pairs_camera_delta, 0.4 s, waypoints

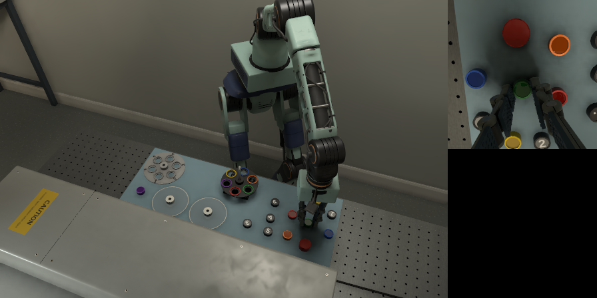R 240 198 1058, 3 68 73, -99 -5 9, 24. Camera 941, -2 -68 -73

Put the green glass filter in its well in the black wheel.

position x=-35 y=-33 z=-5 rotation rx=-0.2 ry=-0.7 rz=-1.0 grip=-11
